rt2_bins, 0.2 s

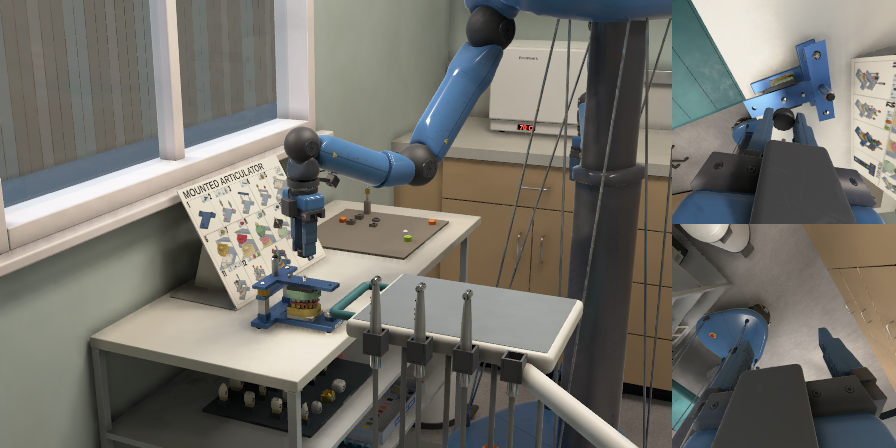R 319 -456 912, 0 0 -100, 0 -100 0, 94. L 81 740 973, 0 0 -100, 100 0 0, 31. Base. Camera -1419 1698 1563, 79 -55 -29, -57 -82 -1

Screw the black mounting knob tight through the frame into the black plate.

0 128 128 128 128 128 128 0 127 129 121 128 128 128 255 128 128 128
